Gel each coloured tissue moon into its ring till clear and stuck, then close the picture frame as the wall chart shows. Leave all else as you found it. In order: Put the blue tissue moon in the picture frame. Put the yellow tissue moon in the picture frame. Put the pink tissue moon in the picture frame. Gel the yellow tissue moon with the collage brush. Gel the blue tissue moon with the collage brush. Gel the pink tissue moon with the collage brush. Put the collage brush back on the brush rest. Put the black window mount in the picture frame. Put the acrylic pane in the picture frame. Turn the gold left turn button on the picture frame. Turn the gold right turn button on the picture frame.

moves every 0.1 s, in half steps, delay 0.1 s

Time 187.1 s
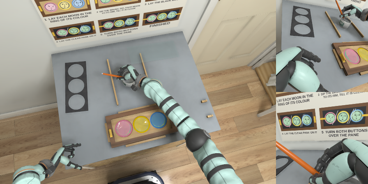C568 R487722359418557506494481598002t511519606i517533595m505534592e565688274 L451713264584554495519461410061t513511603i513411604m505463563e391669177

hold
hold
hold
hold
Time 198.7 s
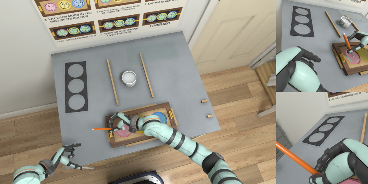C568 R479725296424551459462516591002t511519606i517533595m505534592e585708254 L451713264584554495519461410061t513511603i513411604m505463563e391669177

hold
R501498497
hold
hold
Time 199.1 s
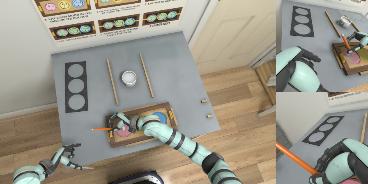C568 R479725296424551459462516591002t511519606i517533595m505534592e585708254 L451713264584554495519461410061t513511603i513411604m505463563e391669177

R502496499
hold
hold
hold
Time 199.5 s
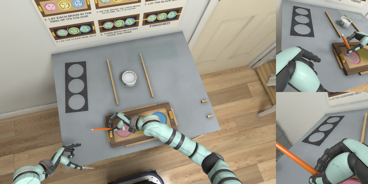C568 R479725296424551459462516591002t511519606i517533595m505534592e585708254 L451713264584554495519461410061t513511603i513411604m505463563e391669177

hold
hold
hold
hold
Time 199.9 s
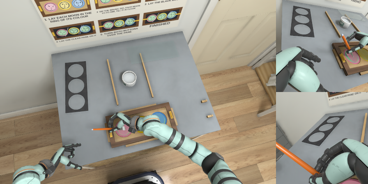C568 R479725296424551459462516591002t511519606i517533595m505534592e584708254 L451713264584554495519461410061t513511603i513411604m505463563e391669177

hold
hold
hold
hold
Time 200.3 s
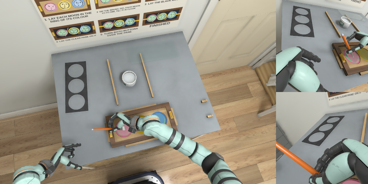C568 R479725296424551459462516591002t511519606i517533595m505534592e585708254 L451713264584554495519461410061t513511603i513411604m505463563e391669177

hold
hold
hold
hold
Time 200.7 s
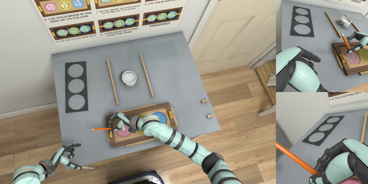C568 R479725296424551459462516591002t511519606i517533595m505534592e585708254 L451713264584554495519461410061t513511603i513411604m505463563e391669177

hold
hold
hold
hold
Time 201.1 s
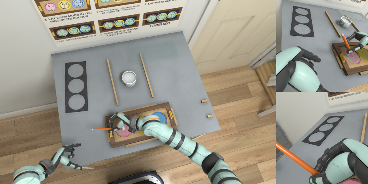C568 R479725296424551459462516591002t511519606i517533595m505534592e585708254 L451713264584554495519461410061t513511603i513411604m505463563e391669177

hold
hold
hold
hold
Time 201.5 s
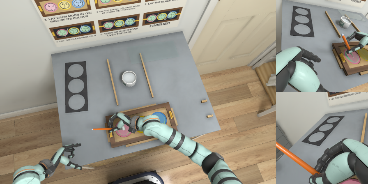C568 R479725296424551459462516591002t511519606i517533595m505534592e585708254 L451713264584554495519461410061t513511603i513411604m505463563e391669177

hold
hold
hold
hold
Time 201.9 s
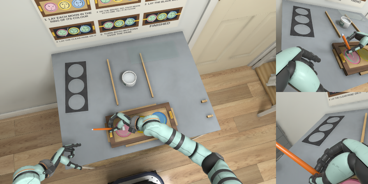C568 R479725296424551459462516591002t511519606i517533595m505534592e585708254 L451713264584554495519461410061t513511603i513411604m505463563e391669177

hold
hold
hold
hold
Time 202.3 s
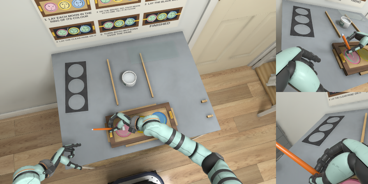C568 R479725296424551459462516591002t511519606i517533595m505534592e585708254 L451713264584554495519461410061t513511603i513411604m505463563e391669177

hold
R492498497
R481498494500502500500
R476498492
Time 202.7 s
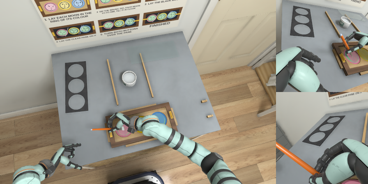C568 R476725295424551460463516591002t511519606i517533595m505534592e582708254 L451713264584554495519461410061t513511603i513411604m505463563e391669177

R476498492
R476498492500500500500
R477494494
R484482495
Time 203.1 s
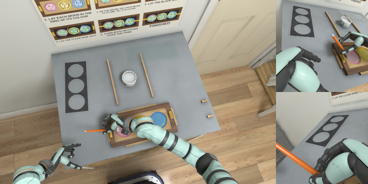C568 R470725294424551460463517591002t511519606i517533595m505534592e577708254 L451713264584554495519461410061t513511603i513411604m505463563e391669177

R498472496
R523480502
R544494507
R543506510
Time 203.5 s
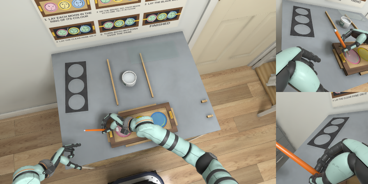C568 R473722294424551460463517591002t511519606i517533595m505534592e578708254 L451714264584554495519461410061t513511603i513411604m505463563e391669177

R532512506
R527510505
R525506505
R527500505
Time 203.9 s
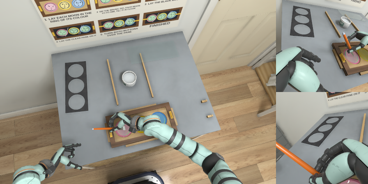C568 R480725296424551460463517591002t511519606i517533595m505534592e586708254 L451713264584554495519461410061t513511603i513411604m505463563e391669177

R526498503
R517500503
R507502501
R491500496
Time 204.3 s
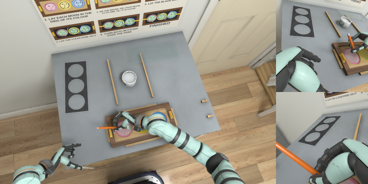C568 R484726297424551460463517591002t511519606i517533595m505534592e589707254 L451713264584554495519461410061t513511603i513411604m505463563e391669177

R476498492
R469496491
R469494491
R481482494
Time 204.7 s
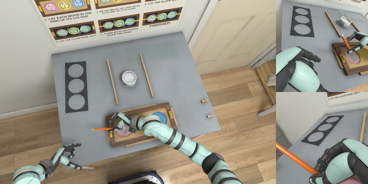C568 R477726296424551460463517591002t511519606i517533595m505534592e583708254 L451714264584554495519461410061t513511603i513411604m505463563e391669177

R494472496
R504486504
R515508513
R521512514
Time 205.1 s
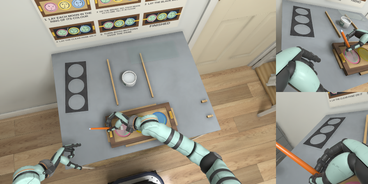C568 R477723296424551460463517591002t511519606i517533595m505534592e583707255 L451713264584554495519461410061t513511603i513411604m505463563e391669177

R521506512
R523500511
R523498511
R511500508
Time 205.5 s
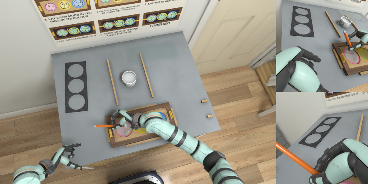C568 R482725300424551460463517591002t511519606i517533595m505534592e587706256 L451713264584554495519461410061t513511603i513411604m505463563e391669177

R496502502
R482500495
R472498489
R468496489
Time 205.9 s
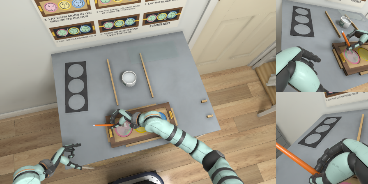C568 R478726299424551460463517591002t511519606i517533595m505534592e583706256 L451713264584554495519461410061t513511603i513411604m505463563e391669177

R469496491
R469498491
R469494491
R479482493
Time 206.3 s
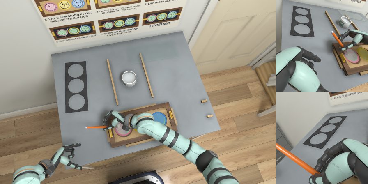C568 R472726298424551460463517591002t511519606i517533595m505534592e578707256 L451713264584554495519461410061t513511603i513411604m505463563e391669177

R495472494
R521478489
R545494482t502511499
R546506484i499496498
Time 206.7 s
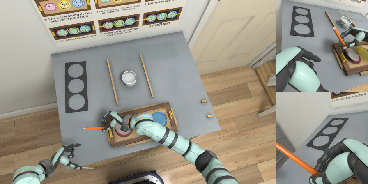C568 R474722295424551460463517591002t511519606i517533595m505534592e581707255 L451714264584554495519461410061t513511603i513411604m505463563e391669177

R535512489t502513498
R529510495t502515497i499496497
R525506496t501515497
R525502496
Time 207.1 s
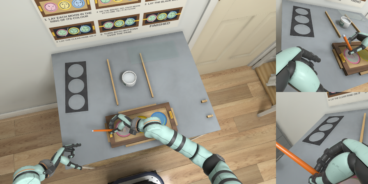C568 R481725294424551460463517591002t511519606i517533595m505534592e587708252 L451713264584554495519461410061t513511603i513411604m505463563e392669177

R527500496
R513498496
R497500495
R483500493
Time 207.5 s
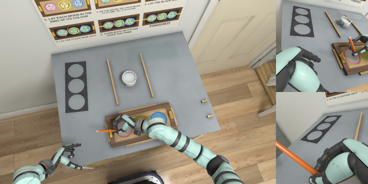C568 R484725293424551460463517591002t511519606i517533595m505534592e589709252 L451713264584554495519461410061t513511603i513411604m505463563e391669177

R471498492
R467498492
R469496491
R468496489
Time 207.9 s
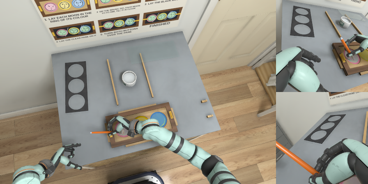C568 R476726292424551460463517591002t511519606i517533595m505534592e583709251 L451714264584554495519461410061t513511603i513411604m505463563e392669177

R471494490500500500500
R481482494
R491472496
R499480498
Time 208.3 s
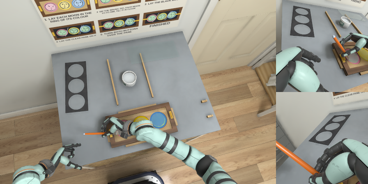C568 R471723290424551460463517591002t511519606i517533595m505534592e578709252 L451713264584554495519461410061t513511603i513411604m505463563e391669177

hold
hold
hold
hold
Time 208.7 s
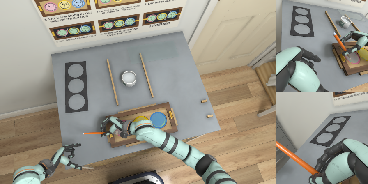C568 R471722290424551460463517591002t511519606i517533595m505534592e578709252 L451713264584554495519461410061t513511603i513411604m505463563e391669177

hold
hold
hold
hold
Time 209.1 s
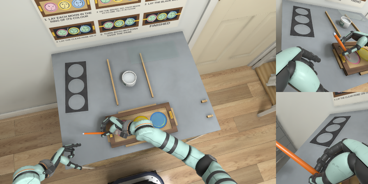C568 R471722290424551460463517591002t511519606i517533595m505534592e578709252 L451713264584554495519461410061t513511603i513411604m505463563e392669177

hold
hold
hold
hold
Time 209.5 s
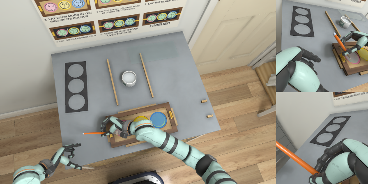C568 R471722290424551460463517591002t511519606i517533595m505534592e578709252 L451713264584554495519461410061t513511603i513411604m505463563e392669177

hold
hold
hold
hold
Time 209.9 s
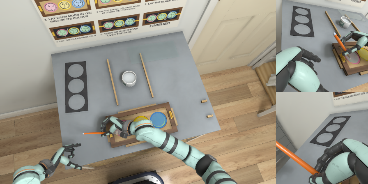C568 R471722290424551460463517591002t511519606i517533595m505534592e578709252 L451713264584554495519461410061t513511603i513411604m505463563e392669177

hold
hold
hold
hold
